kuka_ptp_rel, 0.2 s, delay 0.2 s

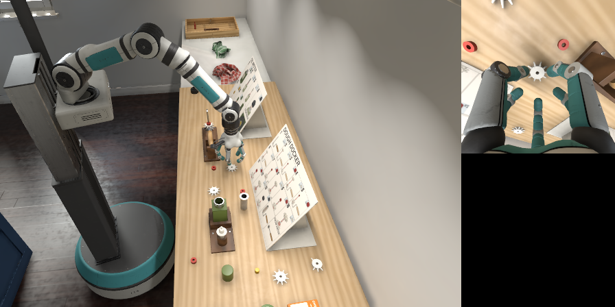R joints 25 62 78 0 40 -82, 619 -265 75, -1 0 -100, 55 84 0, 59, tips 0 -38 147, 36 -12 147, 22 30 147, -22 31 147, -36 -11 147. Torso joints 872. Base. Camera 271 -1272 1059, 24 70 -67, 94 -34 -2

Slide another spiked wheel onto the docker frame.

PTP_REL {A1 0.03, A2 0.09, A3 0.00, A4 0.00, A5 -0.10, A6 -0.03}
